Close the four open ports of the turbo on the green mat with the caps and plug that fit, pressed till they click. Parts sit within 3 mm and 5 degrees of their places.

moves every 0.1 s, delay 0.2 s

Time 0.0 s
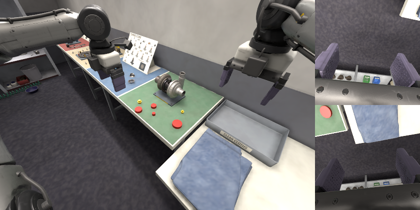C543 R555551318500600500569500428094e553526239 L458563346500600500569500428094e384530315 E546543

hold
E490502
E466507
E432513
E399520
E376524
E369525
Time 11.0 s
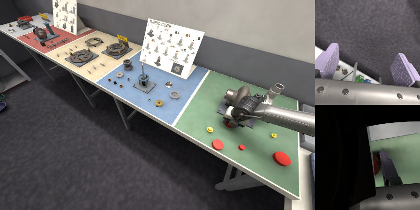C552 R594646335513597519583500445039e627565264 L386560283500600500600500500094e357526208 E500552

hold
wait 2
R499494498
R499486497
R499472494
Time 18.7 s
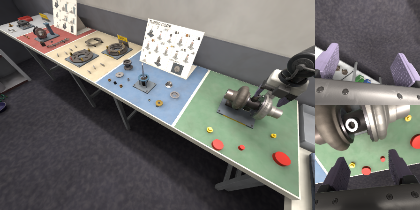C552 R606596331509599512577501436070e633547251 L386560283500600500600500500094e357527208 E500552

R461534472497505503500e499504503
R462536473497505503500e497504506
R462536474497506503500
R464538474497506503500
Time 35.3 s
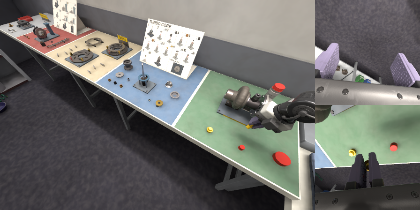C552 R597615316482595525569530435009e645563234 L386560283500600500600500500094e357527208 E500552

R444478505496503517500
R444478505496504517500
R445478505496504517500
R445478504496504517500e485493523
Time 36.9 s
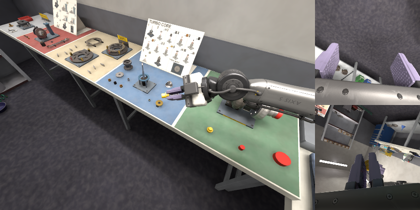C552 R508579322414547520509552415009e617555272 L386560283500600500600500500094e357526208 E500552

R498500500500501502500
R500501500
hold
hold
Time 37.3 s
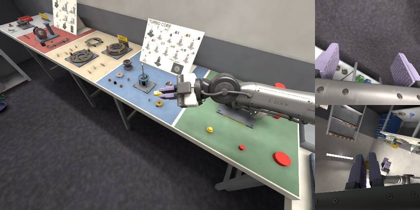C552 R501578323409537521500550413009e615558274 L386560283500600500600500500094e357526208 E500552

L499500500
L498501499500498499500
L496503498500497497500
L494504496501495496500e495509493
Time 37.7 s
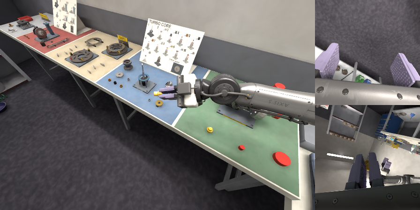C552 R502578322409536522500550413009e615558274 L386560283500600500600500500094e357527208 E500552

L492506496501494494500e494511491
L491507495501492493500e493514490
L491510495501491491500e491519490
L491512495500490490500e490523490
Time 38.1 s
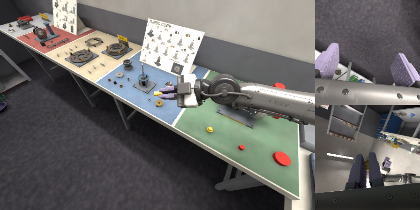C552 R502578322409536522500550413009e615558274 L383562282507600501599493507094e355530205 E500552

L492514496500490488500e490527492
L494516498500490487500e490530493
L497517500500490486500
L501518502498491486500
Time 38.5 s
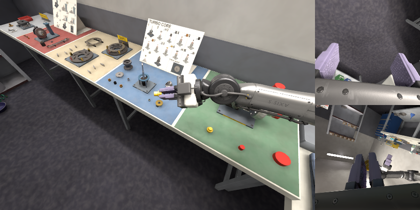C552 R502578322409536522500550413009e615558274 L380566280519598503596480519094e351539201 E500552

L505519504497492485500e492535504
L509519507497493485500e493537508
L514519511497494485500e494539513
L519517513496495485500e496534518
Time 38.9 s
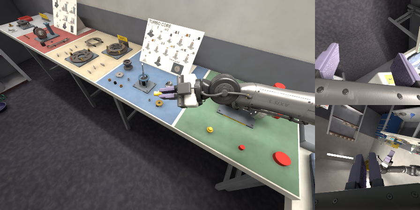C552 R502578322409536522500550413009e615558274 L380573281538592505587462532094e348552201 E500552

L523514516495497486500
L527512517494498487500e500529526
Re500499499 L531509518494499488500e503523528
L533505518494501490500e504517531
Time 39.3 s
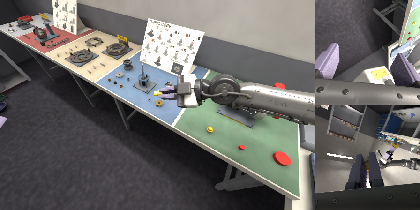C552 R502578322409537522500550413009e615558274 L389581287558581503573446541094e346567208 E500552

L536502518494502491500e506515534
L538499518494503493500e508510536
L536498516494503495500e509506534
L535495514494503497500e510500534
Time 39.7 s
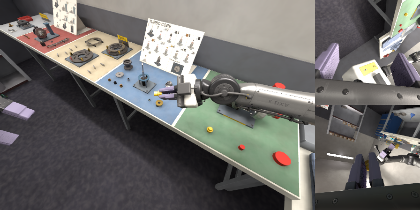C552 R502578322409537522500550413009e615557274 L401583293568573496566440545094e348575220 E500552

L533495512494503498500e510499530
L531494510495503499500e510494528
L528494508496503500500e510494525
L525493506496502501500e508493520
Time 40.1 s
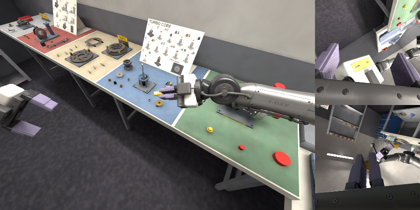C552 R502578322409537522500550413009e615557274 L415581299571569487566441547094e352576234 E500552

L521494505497502501500e508491518
L517495504497502501500e506493513
L514496503e506494512
L510497502498501501500e504497508
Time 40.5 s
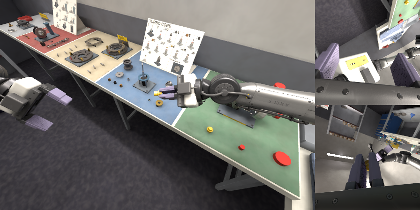C552 R502578322409537522500550413009e615557273 L426578302570569480568445548094e356573243 E500552

L506498500e502496505
L502499500e501499501
hold
hold
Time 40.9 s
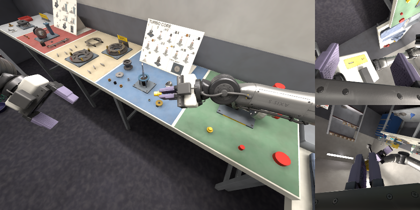C552 R502578322409537522500550413009e615557273 L430577303569569477569447549094e358571247 E500552

hold
L506500502500498497460
L515500505499497492460
L529500510499496487460
L542500515499494484500
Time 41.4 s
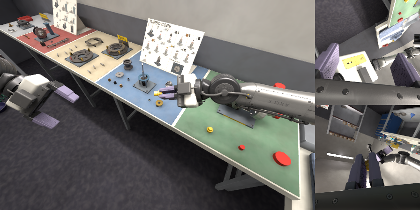C552 R502578322409536522500550413009e615557273 L432577303571567479567445550094e358571247 E500552

L551500519498493483460
L554500520498493482462
L555499521498493482500e520517525
L556499521498493482500e522518525
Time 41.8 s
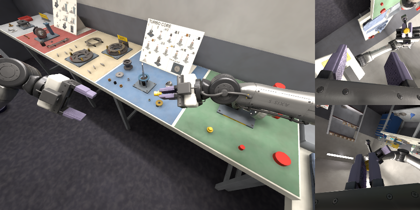C552 R502578322409537522500550413009e615557274 L449577309585549483549433556065e361576253 E500552

L556499520498493482500e525519526
L555500518499493482500e526523524
L549498514499493482500e525525520
L541498510498493482500e522526514
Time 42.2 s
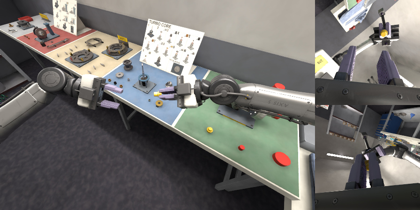C552 R502579322409537522500550413009e615558273 L469577317595529490529426561040e370584263 E500552

L529498506498494485500e517525508
L518498502499496489500e512522503
L508499501500498494500
hold
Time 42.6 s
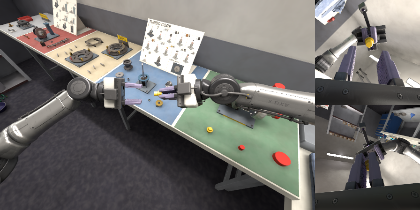C552 R502578322409537522500550413009e615557274 L486576321600504499504423564040e380593270 E500552

hold
hold
hold
B500500496
B500500488
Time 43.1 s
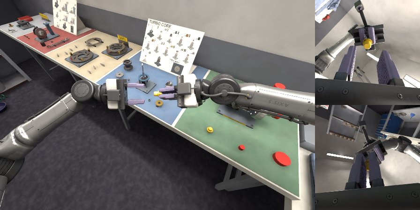C552 R502578322409536522500550413009e615557273 L488576321600500500500423564040e381597270 E500552

B500500478
B500500468
B500500460
B500500452
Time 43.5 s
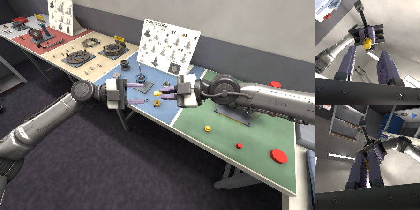C552 R502578322409536522500550413009e615557273 L488576321600501500501423564040e381597270 E500552

B500500444
B500500437
B500500431
R500500500 B500500426
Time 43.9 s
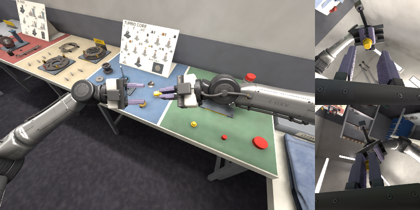C552 R502578322409536522500550413009e615557273 L488576321600501500501423564040e381597270 E500552

B500500421
B500500417
B500500414
B500500413
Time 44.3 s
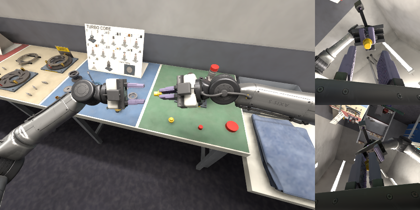C552 R502578322409536522500550414009e615557273 L488576321600500500501423564040e381597270 E500552

B500500413
B500500413
B500500414
B500500417
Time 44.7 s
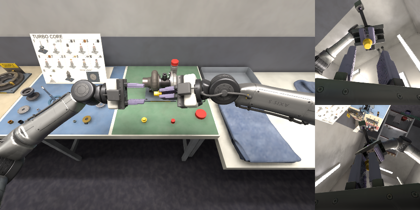C552 R502578322409536522500550414009e618557270 L488576321600500500501423564040e384597274 E500552

B500500421
B500500425
B500500430
B500500436
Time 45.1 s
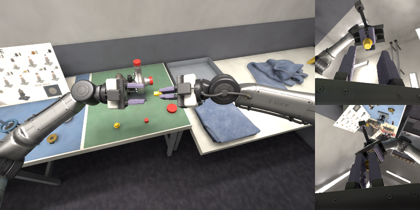C552 R502578322409536522500550414009e615557273 L488576321600500500501423564040e381597270 E500552

B500500443
B500500451
B500500459
B500500468
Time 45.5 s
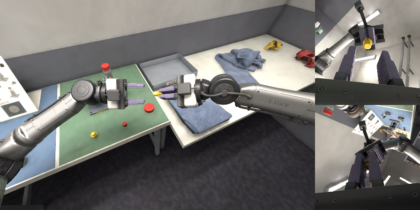C552 R502578322409536522500550414009e615557273 L488576321600500500501423564040e381597270 E500552

B500500476
B500500486
hold
hold
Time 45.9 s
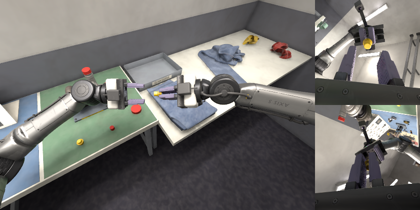C552 R502578322409536522500550413009e615557274 L488576321600500500501423564040e381597270 E500552

L508500500 B500500500
L517500500500501499500
L523500500
L523500500500500499460
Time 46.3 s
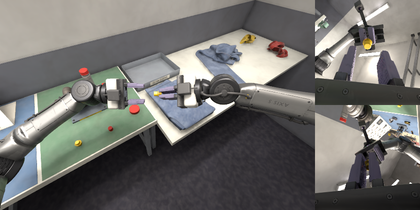C552 R501578322409536522500550413009e615557274 L488576321600501500501423564040e382597271 E500552

L516500499500500500500
L510500499
L504500500
hold
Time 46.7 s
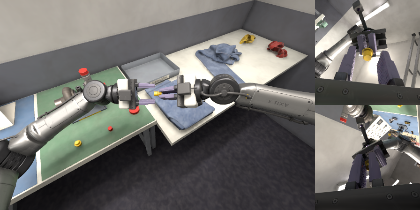C552 R502578322409537522500550413009e615557274 L497576321600499499500423564040e387597275 E500552

hold
hold
hold
R500500500500500500512
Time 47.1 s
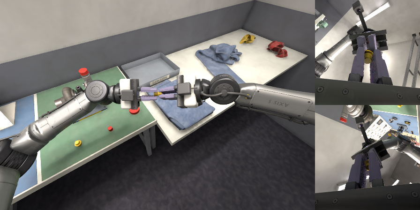C552 R501578322409537522500550413009e615557274 L498576321600500499500423564014e388597275 E500552

hold
hold
hold
hold
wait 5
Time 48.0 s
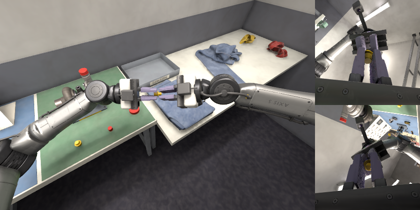C552 R501578322409537521500550413019e615557274 L498576321600500499500423564013e388597275 E500552

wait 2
R506498499 L494501500500500504500
R513495497 L487502501500499509500
R525494493499500497500 L474502504500499514500
R536495490499500494500 L464504508499499518500
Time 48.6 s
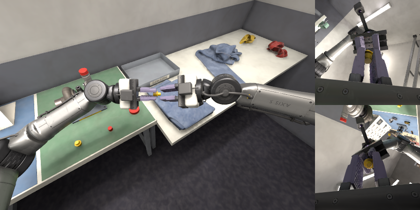C552 R503578322409536522500550414021e616558273 L497576321600503499503423564013e387596275 E500552

R545496488498500490500 L456504514499500520500e478464490
R550499487497500488500 L453504517500500521500
R551502486496500486500 L452503520500500521500
R552504485496500486500e523494468 L452504521499499521500
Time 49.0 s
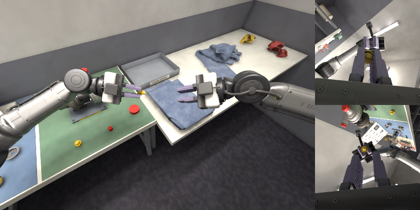C552 R518576318414546521504548412021e625557265 L482578325596527500521427565013e379584272 E500552

R552505485496499485500e522495468 L453504521499499520500
R552506485497499485500e519497469 L453504522500499520500
R552506485497500485500e517499470 L452504522500500520500
R553506485496500486500e516501470 L452504522500500521500
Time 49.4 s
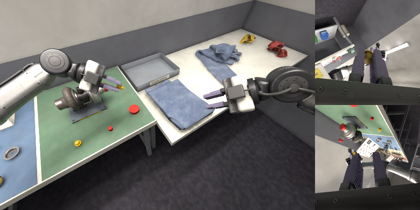C552 R539577312424563518513542410021e635555251 L462579333585553500540436566014e375574270 E500552

R553505485496500486500 L453505522500499521500
R551505485496500485500 L453505523500499521500
R546505487496500485500 L452506523500500520500
R539504490496500486500 L452507523500500521500e513483510
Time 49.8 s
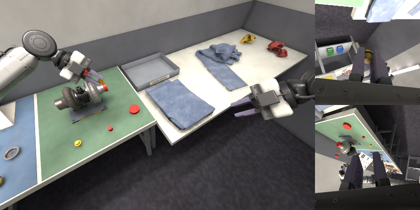C552 R561579306438577515521535408021e642555239 L442581342566575501556450566014e376566270 E500552

R527503493497500488500 L452508522500499521500e513483509
R517501495498500491500 L453509522500499521500e515487510
R508501498499500495500 L453514522500500521500e517491511
L456517520500500521500e518492513
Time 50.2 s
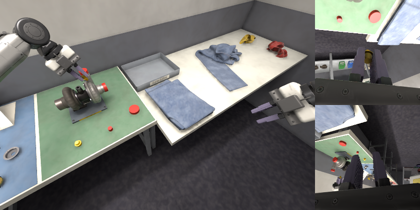C552 R574581302451586512525527407021e644556232 L425583350545589501566466567014e381559274 E500552

L464522516500500521500
L473523511500500520500
L486521506500500517500
L494516503500500512500
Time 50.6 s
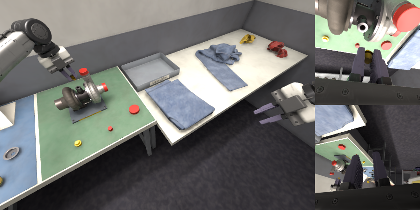C552 R576581302455589511527525407021e644556232 L407589358518598500573486567014e387556278 E500552

L499508502501500507500
L500503501
hold
hold
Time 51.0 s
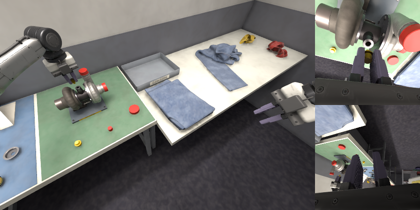C552 R576581302455589511527525407021e644556232 L403596360500600500574500568014e389557279 E500552

L501504500499500499500
L501508500
L501512500
L500512500
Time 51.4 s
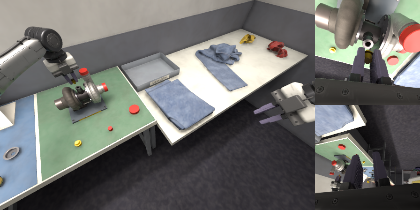C552 R576581302455589511527525407021e644556232 L403597360500600500574500568014e389557279 E500552

L500512500
L500510500
L500508500
L500507500
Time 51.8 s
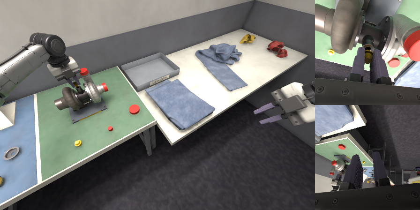C552 R576581302455589511527525407021e644556232 L403601360500600500574500568014e389560279 E500552

hold
hold
hold
L500503500
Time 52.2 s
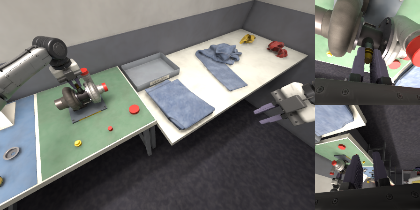C552 R576581302455589511527525407021e644556232 L403604360500600500574500568014e388561279 E500552

L500507500
L500510499
L500512499
L500515499
L500518499
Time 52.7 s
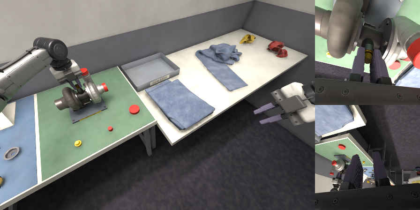C552 R576581302455589511527525407021e644556232 L403605360500600500574500568014e388562279 E500552

L500517499
hold
hold
L500507499
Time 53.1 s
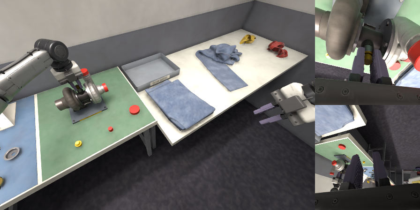C552 R576581302455589511527525407021e645556232 L403606360501600500574500568014e388563279 E500552

L500500499
L500498499
hold
hold
hold
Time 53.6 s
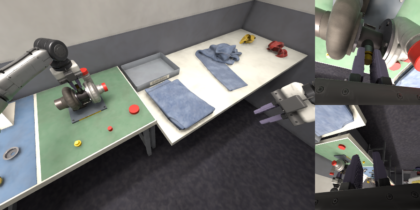C552 R576581302455589511527525407021e644556232 L403605360500600500574500568014e388563279 E500552

hold
L500498499500500499512
hold
hold
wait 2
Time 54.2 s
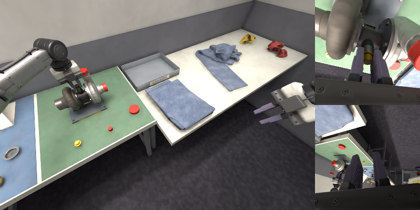C552 R576581302455589511527525407021e644556232 L403605360501600500574499568020e388563279 E500552

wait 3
L501494500
L502487500500500500540e502490500
L511478499500500500540
R500500500 L522476499500500501540
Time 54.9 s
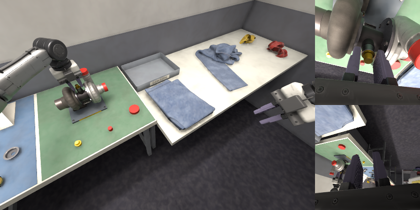C552 R576581302455589511527525407021e644556232 L403604360501600500574499568026e388562279 E500552

L538485498500500501540
L548500498500500500540
L551512497499500500532
L550519497e516505509
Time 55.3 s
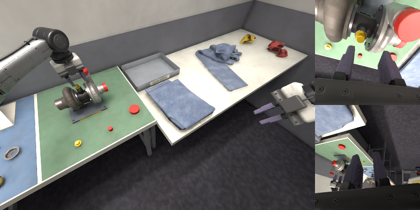C552 R576581302455589511527525407021e645556232 L409597359500600500574500568044e391557280 E500552

L548524497500500500500e517507511
L546527498e518510511
L544530498e519514511
L543532498e520515510
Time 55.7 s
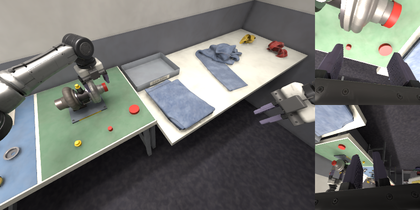C552 R576581302455589511527525407021e644556232 L432603358500600500573500568081e397559284 E500552

L541535498e521517510
L539537498e522517509
L536539498
L532541498
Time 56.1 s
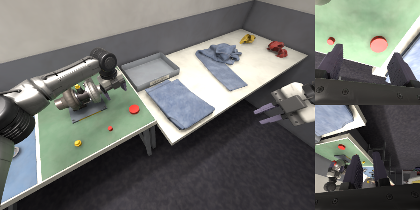C552 R576581302455589511527525407021e644556232 L449616357500600500574500568081e405566289 E500552

L524537499
L517533499
L509524500
L504516500
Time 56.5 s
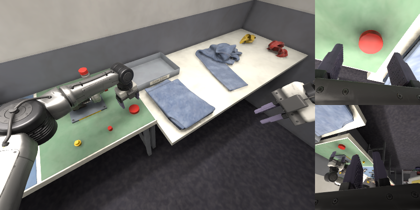C552 R576580302455589511527525407021e644556232 L461630357500600500574500568081e414573292 E500552

L500507500
L499503500
hold
hold
